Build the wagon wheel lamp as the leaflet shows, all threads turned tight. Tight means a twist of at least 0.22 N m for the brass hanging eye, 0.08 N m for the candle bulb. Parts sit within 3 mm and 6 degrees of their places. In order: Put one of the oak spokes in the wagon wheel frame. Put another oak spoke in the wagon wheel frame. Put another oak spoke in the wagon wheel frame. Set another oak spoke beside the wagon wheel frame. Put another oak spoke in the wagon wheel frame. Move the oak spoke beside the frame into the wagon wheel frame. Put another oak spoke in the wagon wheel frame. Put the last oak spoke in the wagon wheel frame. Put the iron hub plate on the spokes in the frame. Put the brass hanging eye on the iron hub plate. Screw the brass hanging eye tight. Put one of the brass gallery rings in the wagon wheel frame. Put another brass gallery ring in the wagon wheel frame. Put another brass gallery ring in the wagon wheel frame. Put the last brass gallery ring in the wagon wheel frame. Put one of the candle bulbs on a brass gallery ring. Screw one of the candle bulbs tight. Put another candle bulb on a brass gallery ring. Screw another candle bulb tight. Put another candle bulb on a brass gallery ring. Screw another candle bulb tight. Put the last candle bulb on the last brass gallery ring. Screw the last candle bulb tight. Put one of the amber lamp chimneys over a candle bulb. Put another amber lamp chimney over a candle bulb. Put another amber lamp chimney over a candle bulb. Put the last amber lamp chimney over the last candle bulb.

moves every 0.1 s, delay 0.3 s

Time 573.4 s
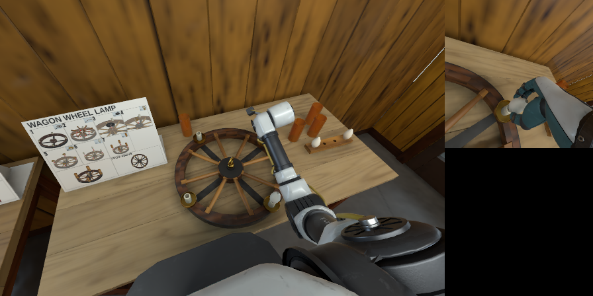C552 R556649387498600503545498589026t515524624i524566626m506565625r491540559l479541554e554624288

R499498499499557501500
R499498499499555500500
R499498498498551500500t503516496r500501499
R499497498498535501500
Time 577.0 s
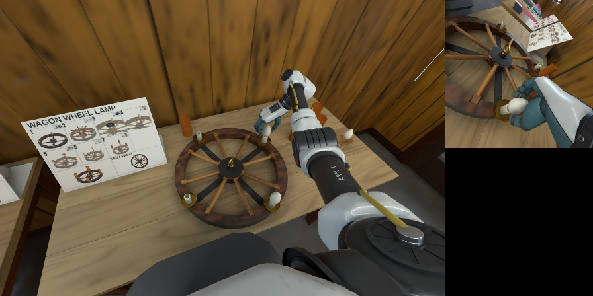C552 R555649387498600503402499480037t515520624i524573625m506573625r490540566l478539559e563591317

R499498499500507499500
R500498499500517500500t500505500i500495500m500496500
R500498499500527501500t500499500i500495500m500496500
R500498497500533501500i499500500m500496500
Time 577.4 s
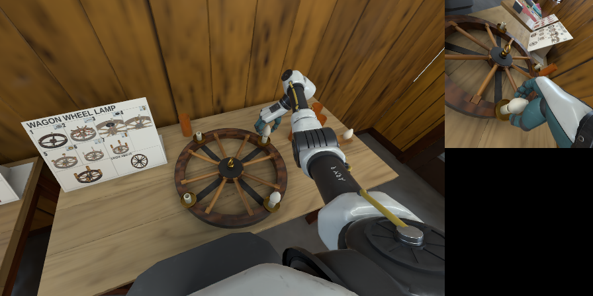C552 R555649387499600503402500483033t515522624i524571625m506571625r490540566l478539559e564594316

R500498498500538502500m500496500
R499498499500545502500t501502500i499498500m501500500
R499499499500550502500t501509499i500495499m500498499r500500499l500500499
R499498499500551502500t501514497i500492498m500495498r500500497l501500497
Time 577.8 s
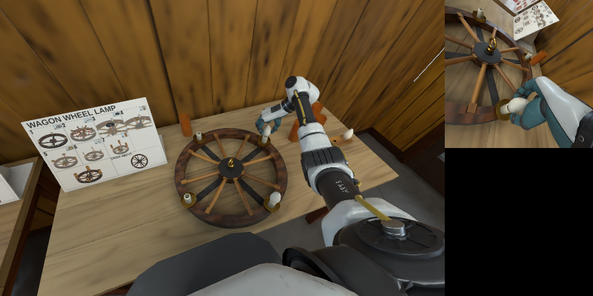C552 R556649387500600503401500513030t514523625i524568626m506567625r490540566l478539559e571602307

R500498499500551502500t502516496i499492498m500493497
R499498499500552501500i499492498r500500497
R499498499500554501500i499491498m500493498r500500497l501501497
R499498500500556501500
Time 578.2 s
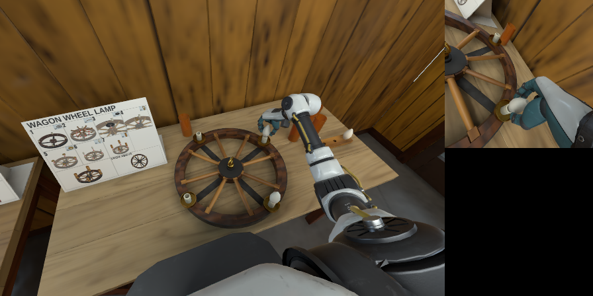C552 R556649387499600502436498577027t514525624i524567625m506566625r490540564l479539558e579615289

R499498500500558501500t503514497r500500497
R500498499500559501500r499500497l500500498
R499498499499559501500
R499498499499558501500i498492498r500501497l500500498
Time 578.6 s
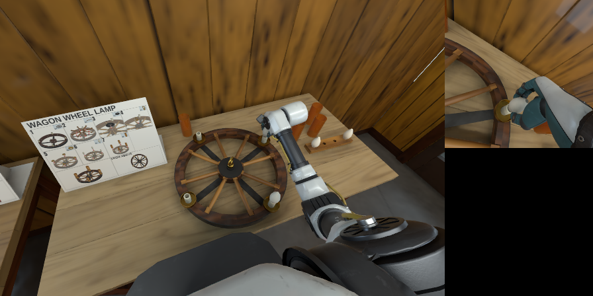C552 R556649387498600503504497600026t514525624i524566626m507565625r491540561l479540555e564623285

R499498499499558501500
R499498499499558501500t504516496r500501498l500501499
R499498499498557501500
R499498499498555501500
